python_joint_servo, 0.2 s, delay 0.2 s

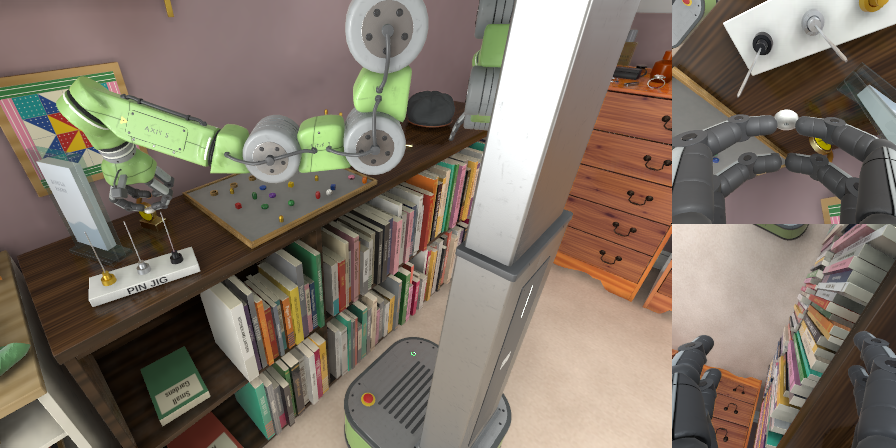R joints 62 -29 78 61 124 142 37, 252 -525 86, 0 -1 -100, 91 41 0, 126, tips 18 -74 147, 18 74 147, -18 74 147, -18 -74 147. L joints 45 4 68 39 73 -137 -112, 492 480 152, 27 -21 -94, 60 80 -1, 14, tips 18 17 131, 18 -14 131, -18 -9 129, -18 9 129. Torso joints 781. Base. Camera -303 665 549, 61 -57 -55, -69 -72 -3
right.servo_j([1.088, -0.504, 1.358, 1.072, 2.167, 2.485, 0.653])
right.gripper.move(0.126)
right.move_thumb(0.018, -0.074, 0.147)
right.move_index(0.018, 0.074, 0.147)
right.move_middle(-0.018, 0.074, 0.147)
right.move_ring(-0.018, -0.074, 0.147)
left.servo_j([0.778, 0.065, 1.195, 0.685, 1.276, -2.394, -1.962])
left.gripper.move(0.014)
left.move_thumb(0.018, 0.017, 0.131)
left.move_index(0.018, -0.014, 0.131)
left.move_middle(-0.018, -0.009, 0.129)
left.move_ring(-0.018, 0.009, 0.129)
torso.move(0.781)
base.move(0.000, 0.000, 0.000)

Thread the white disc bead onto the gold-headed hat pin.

right.servo_j([1.088, -0.504, 1.358, 1.073, 2.167, 2.485, 0.653])
left.servo_j([0.889, 0.315, 1.087, 0.560, 1.190, -2.316, -1.858])
left.gripper.move(0.000)
left.move_thumb(0.018, 0.013, 0.129)
left.move_index(0.018, -0.010, 0.129)
